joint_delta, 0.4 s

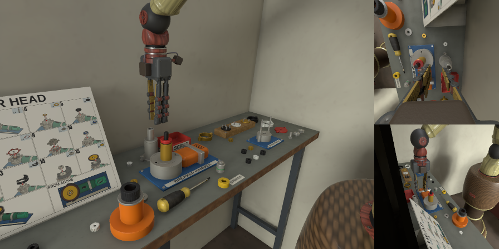R joints 12 21 27 78 0 53 -87, 655 -137 173, 1 0 -100, 96 -26 1, 33. Torso joints 262. Camera 212 401 411, 49 -80 -36, -85 -53 3

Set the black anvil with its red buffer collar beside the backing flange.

R487422534591500457513500
